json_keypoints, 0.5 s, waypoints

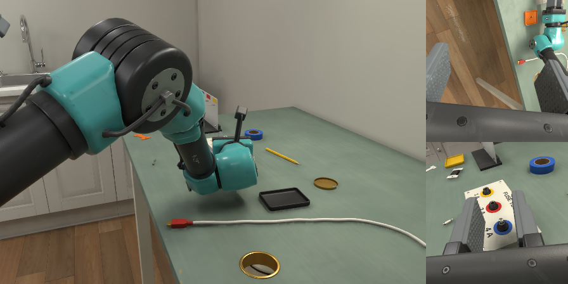R 866 -23 78, 69 72 0, 72 -69 0, 33. L 407 198 348, 67 -4 -74, 47 -75 47, 94. Camera 203 -594 394, 68 65 -35, 69 -73 -1
{"right": {"points": [783.1, -109.5, 78.2, 847.5, -4.8, 78.0, 885.3, -41.3, 78.0]}, "left": {"points": [326.8, 203.5, 436.4, 434.2, 155.9, 374.4, 380.4, 240.9, 320.7]}}

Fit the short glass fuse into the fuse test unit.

{"right": {"points": [754.4, -141.5, 160.6, 805.5, -27.1, 137.3, 867.0, -86.7, 137.3]}, "left": {"points": [326.8, 203.6, 436.4, 434.2, 156.0, 374.4, 380.4, 241.0, 320.8]}}
